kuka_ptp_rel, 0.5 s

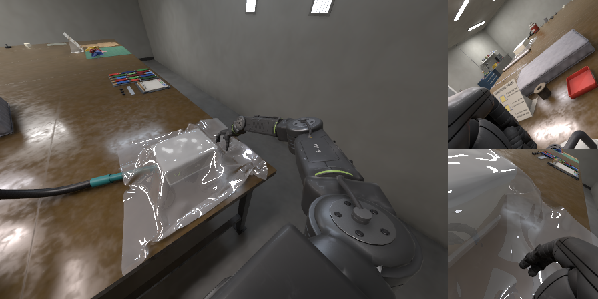R joints 75 56 -98 57 117 -31 -9, 629 -410 22, 0 27 -96, 100 0 0, 72, tips 13 -3 104, 20 81 105, 5 81 105, -9 34 56, -18 33 50. L joints 115 76 -87 84 60 -72 35, 556 559 400, 28 16 -95, -81 -48 -32, 0, tips 18 -37 68, 15 -39 104, 5 -36 62, -8 -34 55, -19 -32 50. Torso joints 753. Base. Head -36 43. Camera 120 -48 568, 59 -43 -68, -59 -81 0

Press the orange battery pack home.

R: PTP_REL {A1 -0.53, A2 -0.40, A3 1.13, A4 -1.73, A5 0.91, A6 -0.95, A7 -1.82}
R: GRIP(72.0)
L: PTP_REL {A1 0.05, A2 0.19, A3 0.05, A4 0.13, A5 0.05, A6 -0.01, A7 -0.07}
SET_base({forward -2.8, left 7.2, turn_left 0.01})
